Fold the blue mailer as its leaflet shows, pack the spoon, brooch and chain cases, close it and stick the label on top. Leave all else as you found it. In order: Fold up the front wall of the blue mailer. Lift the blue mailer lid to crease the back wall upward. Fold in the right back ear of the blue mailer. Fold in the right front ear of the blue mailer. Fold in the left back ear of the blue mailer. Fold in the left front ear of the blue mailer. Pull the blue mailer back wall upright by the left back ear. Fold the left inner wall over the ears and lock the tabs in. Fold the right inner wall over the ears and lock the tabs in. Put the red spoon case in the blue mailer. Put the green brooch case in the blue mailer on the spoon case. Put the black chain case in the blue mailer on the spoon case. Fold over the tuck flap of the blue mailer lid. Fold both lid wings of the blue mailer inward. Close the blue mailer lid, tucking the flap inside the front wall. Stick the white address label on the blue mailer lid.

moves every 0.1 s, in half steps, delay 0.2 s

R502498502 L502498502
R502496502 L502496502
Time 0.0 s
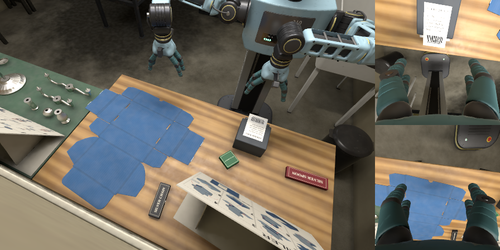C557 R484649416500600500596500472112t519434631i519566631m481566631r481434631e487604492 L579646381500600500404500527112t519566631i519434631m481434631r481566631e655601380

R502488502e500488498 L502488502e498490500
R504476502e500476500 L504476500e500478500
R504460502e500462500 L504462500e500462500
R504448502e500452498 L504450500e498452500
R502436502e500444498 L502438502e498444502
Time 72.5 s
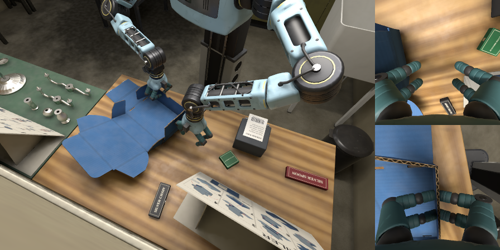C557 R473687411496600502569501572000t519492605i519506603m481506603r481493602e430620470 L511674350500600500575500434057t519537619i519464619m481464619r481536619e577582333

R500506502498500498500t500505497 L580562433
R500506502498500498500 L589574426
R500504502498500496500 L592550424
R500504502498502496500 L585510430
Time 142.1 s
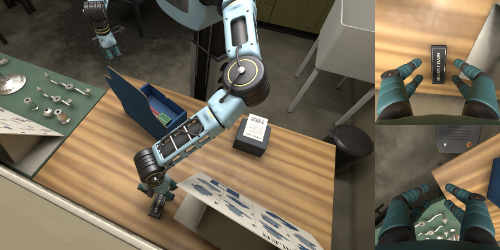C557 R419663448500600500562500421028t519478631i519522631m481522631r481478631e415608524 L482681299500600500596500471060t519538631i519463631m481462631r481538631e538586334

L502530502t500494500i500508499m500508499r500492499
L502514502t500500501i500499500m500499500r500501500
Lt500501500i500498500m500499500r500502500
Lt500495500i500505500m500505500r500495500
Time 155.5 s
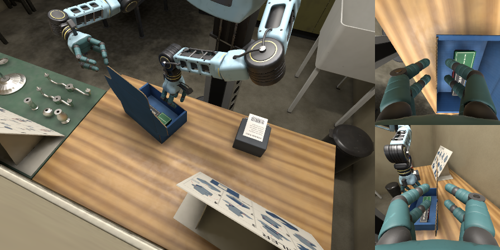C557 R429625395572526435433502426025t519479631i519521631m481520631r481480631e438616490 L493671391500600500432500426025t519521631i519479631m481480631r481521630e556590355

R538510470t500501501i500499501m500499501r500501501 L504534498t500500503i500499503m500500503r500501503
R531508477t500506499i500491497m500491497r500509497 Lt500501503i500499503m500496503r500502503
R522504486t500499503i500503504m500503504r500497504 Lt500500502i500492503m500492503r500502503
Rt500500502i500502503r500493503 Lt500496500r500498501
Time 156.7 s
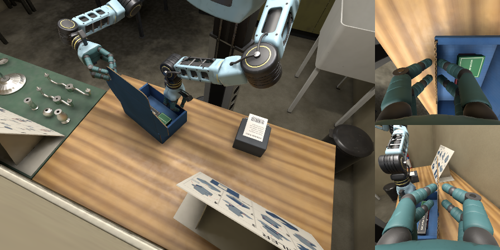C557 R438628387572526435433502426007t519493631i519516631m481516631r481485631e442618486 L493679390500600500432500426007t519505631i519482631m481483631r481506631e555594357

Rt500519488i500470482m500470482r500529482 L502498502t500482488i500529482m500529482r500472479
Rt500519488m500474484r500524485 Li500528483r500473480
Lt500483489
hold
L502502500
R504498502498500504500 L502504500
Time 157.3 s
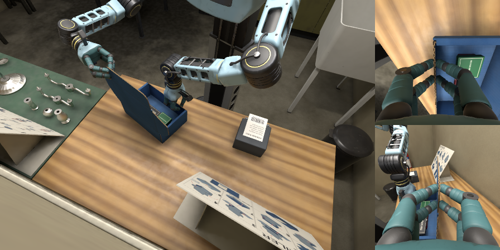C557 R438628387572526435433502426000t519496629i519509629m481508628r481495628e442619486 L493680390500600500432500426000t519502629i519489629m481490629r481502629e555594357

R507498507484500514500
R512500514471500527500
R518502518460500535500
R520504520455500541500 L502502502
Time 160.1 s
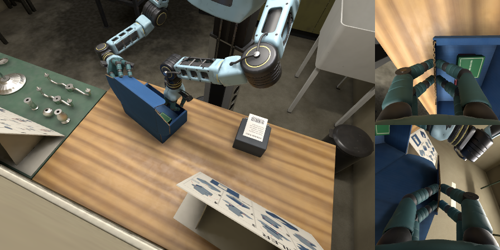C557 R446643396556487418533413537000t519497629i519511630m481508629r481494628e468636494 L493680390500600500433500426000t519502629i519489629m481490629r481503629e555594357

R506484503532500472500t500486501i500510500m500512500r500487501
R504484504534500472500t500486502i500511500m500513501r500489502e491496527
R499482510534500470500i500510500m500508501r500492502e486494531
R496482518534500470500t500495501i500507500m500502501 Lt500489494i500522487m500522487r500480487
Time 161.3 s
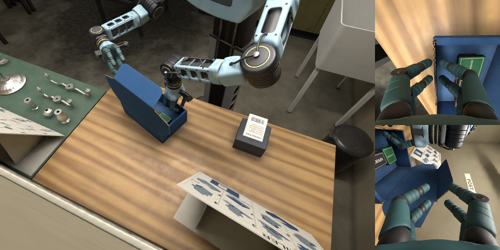C557 R440638407556501417508400504033t519478631i519527631m481522631r481478631e464633507 L493680390500600500432500426020t519515630i519479630m481480630r481514630e555595357

hold
R502498502500498504500
hold
hold
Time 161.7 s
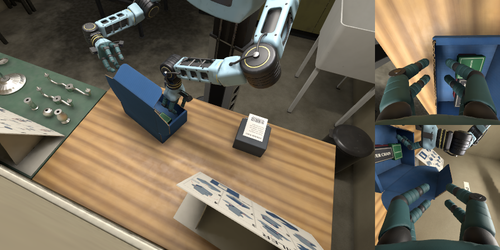C557 R438638408561506421520402508030t519478631i519523631m481522631r481478631e459631506 L493680390500600500432500426029t519522631i519477631m481477631r481522631e555595357

R494496503493490521500 L503454494502500502500
R485492506487480543500 L504412482505500505500
R477490509483472558500 L508392451516500516500
R473492509482470564500 L512400417527502525500
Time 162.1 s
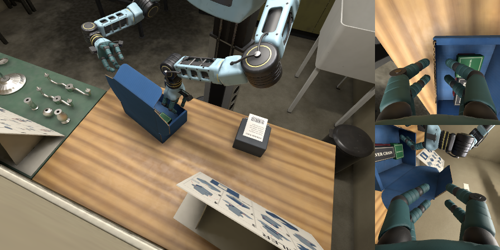C557 R437637409563508422525404510029t519478631i519523631m481522631r481478631e458631505 L493677390499600500433500426029t519522631i519478631m481477631r481522631e555594357

R471494505482468566500 L515412391534502534500e632454471
R472496501482468568500 L519416377536502538500
R470496498482468568500 L519418375538500539500
R468498498482470566500 L521418376536500538500
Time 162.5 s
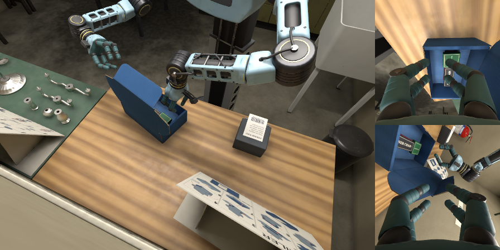C557 R432637410569525432555420527029t519478631i519523631m481522631r481478631e450626502 L494661377486598515432501427029t519522631i519478631m481477631r481522631e570586351

R468502494482470566500 L519420377538500539500
R471504492482468566500 L512424379536502538500
R473504489482468566500 L499440387534502536500
R476506485482468566500 L486456400530500534500
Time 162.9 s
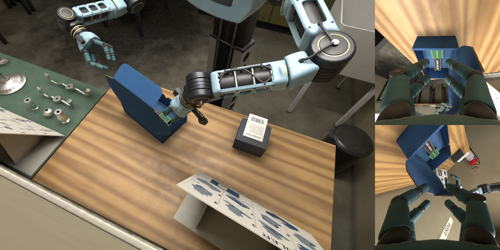C557 R427637409567545441573449545029t519477631i519523631m481523631r481478631e443621498 L496647357466588535431502427029t519522631i519478631m481477631r481522631e588582350

R478506481482470566500 L473476420525500527500
R480508480482472564500 L469488442518500520500e447540502
R486504486488480547500 L478496467511500513500e457540503
Le479530506
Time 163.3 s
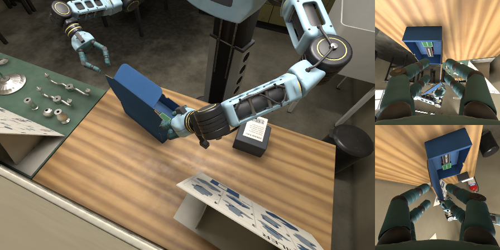C557 R423639407557563447576483562029t519477631i519523631m481523631r481478631e440617495 L493640341453573549430503428029t519522631i519478631m481477631r481522631e587584351

L498500498
hold
hold
hold
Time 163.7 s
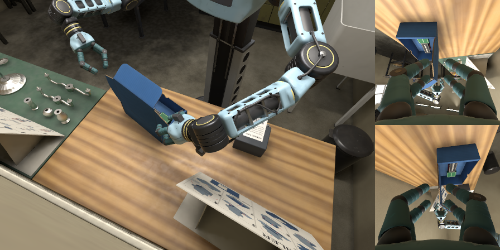C557 R421640405550570449573498568029t519477631i519523631m481523631r481478631e438616495 L491640338449569551430502428029t519522631i519478631m481477631r481522631e583589352

hold
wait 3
R510504499496496504500 L508504515498494504500
R519510496493494505500t500503500i500496500m500497500r500503500 L511510525495490505500t500497500i500503500m500504500r500497500
R525522489t500506499i500491498m500491498r500509498 L502522534495490505500t500494498i500509497m500509497r500490497
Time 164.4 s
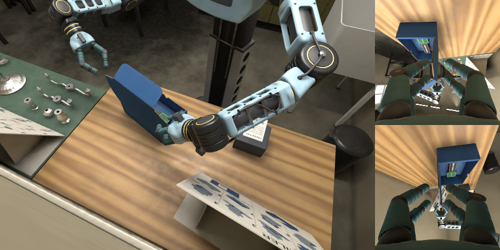C557 R421640405550570448574498568029t519477631i519523631m481523631r481478631e438616495 L491640338449569551430502428029t519522631i519478631m481477631r481522631e583590352

R530530481496498504500t500503500i500497500m500497500r500503500 L490530533t500497500i500503500m500503500r500497500
R527532477t500507498i500489497m500489497r500511497 L478532530t500493498i500512496m500511496r500488496
R523530479t500499501i500501501m500502501r500498501 L477530523t500502501i500498501m500498501r500502501
R518526482 L480526520t500502501r500504501
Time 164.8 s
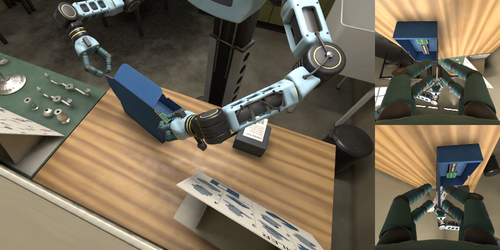C557 R425643403549569448572502570020t519482631i519518630m481517630r481483630e440618495 L491644343445569547434498425019t519518630i519483630m481483630r481516630e588591353

R518522486i500505502 L484522516
R513514491 L490512513
hold
L500500504
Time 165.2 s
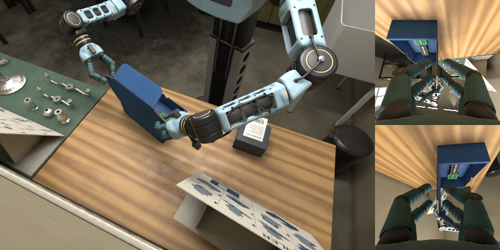C557 R428648400549569447572502570021t519481631i519518631m481518631r481482631e442620493 L487648346445569547434499425021t519519631i519482630m481482630r481518631e585593353

Rt500506500i500495500m500495500r500505500 Lt500495500i500504500m500504500r500496500
hold
Rt500506500i500494500m500495500r500505500 Lt500495500r500495500
Rt500506500i500495500m500495500r500505500 Lt500495500i500504500m500504500r500496500
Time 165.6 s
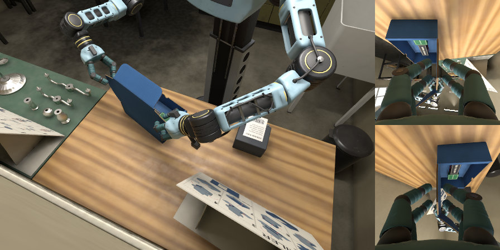C557 R428649399549569447572502570017t519484632i519517631m481517631r481483631e442620493 L487649346445569547434498425018t519517631i519483631m481483631r481517631e585594353

Rt500506500i500495500m500495500r500505500 Lt500495500i500504500m500504500r500496500
Rt500506500i500494500m500495500r500505500 Lt500495500r500496500
Rt500505500i500494500m500495500r500505500 Lt500495500i500504500m500504500r500496500
Rt500501500i500497500m500495500r500505500 Lt500495500i500504500m500504500r500496500
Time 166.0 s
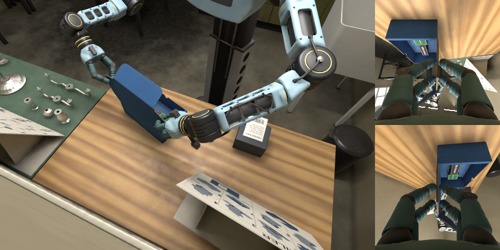C557 R428648399549569447572502570003t519491632i519511631m481511631r481489631e442620493 L487648346445569547434498425007t519510631i519487631m481487631r481512631e585594353

Rt500502499i500498499m500499500r500503500 Lt500496500m500504500r500496500
Rt500511494i500485492m500487493r500513493 Lt500500499i500499500m500502500r500495500
Rt500520489i500473483m500475484r500525484 Lt500498499i500501500m500501500r500499500
Rt500525484i500465475m500467476r500532476 Lt500490495i500514494m500513494r500488494
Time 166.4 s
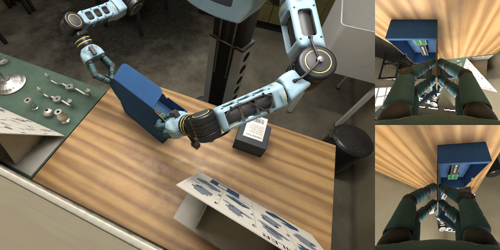C557 R428648399549569447572502570000t519493632i519509632m481509632r481492632e442620493 L487648346445569547434498425000t519507632i519490631m481490631r481508631e585594353

R502498502t500523486i500466476m500468478r500531478 Lt500481490i500527485m500526485r500476485
Lt500477486i500533477m500533477r500469477
Lr500470478
Li500532478r500471479
Lm500531478
hold
R502498502500502500500 L502498502500496500500
R505500507500516500500 L505498507500484500500
R513500512500530500500 L511500513500468500500
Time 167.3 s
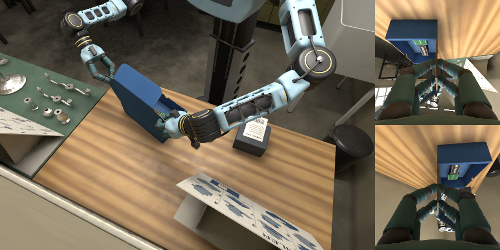C557 R428649399549569447572502570000t519495630i519507631m481507630r481494630e442620493 L487649346445569547434498425000t519504630i519492630m481492630r481505630e585594353

R518500514500542500500 L514500520500456500500
R520500516500546500500 L516502522500452500500
R520502515498548498500 L514502522500450500500e554474506
R521502511498548498500 L512502522500450500500
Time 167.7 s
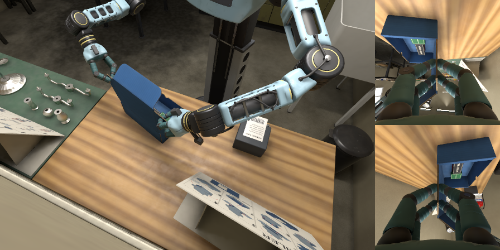C557 R429649400542570442580502560000t519495631i519507631m481507630r481494630e445622498 L488649347439569539445498417000t519505630i519492630m481492630r481505630e590593354

R521502511498548498500 L509504523502450500500
R521502509500548500500 L509504525502450502500
R523502507500548500500 L507504525502450502500
R522502505500548500500 L505504527502450500500
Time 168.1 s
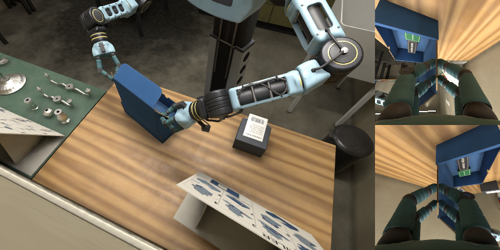C557 R432649402525569432593502536000t519495631i519507631m481507630r481494630e450626507 L489649350431570520470498405000t519505630i519492630m481492630r481505630e599588355

R522502503498550498500 L503504527502450500500
R524502503498550498500 L501504526502450500500
R524504501496550500500 L499504526500448502500
R526504501496550502500 L499506526498448504500
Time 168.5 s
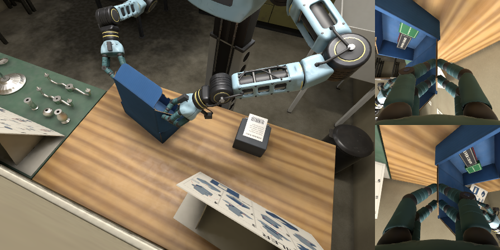C557 R436649403506569428599502510000t519495631i519507631m481507630r481495630e457629513 L490649354428569501498498400000t519505630i519492630m481493630r481505630e603588356

R526504501494548501500 L497506526497448506500
R526506501494548501500 L497506526495448507500
R526506501492548503500 L497508528495448509500
R528508503489548505500 L496510530493450511500
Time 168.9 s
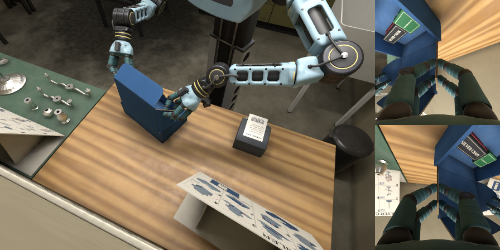C557 R439649403485567427598502482000t519495631i519507631m481507630r481495630e467633514 L490649358429567480526498403000t519505630i519492630m481492630r481505630e602594358

R528510503487548505500e614518487 L496510530492450513500
R528510503485548504500 L496512530492450513500
R526512501485548504500 L497512528494450513500
R526512499483548504500m500468477r500529479 L495512528494450515500
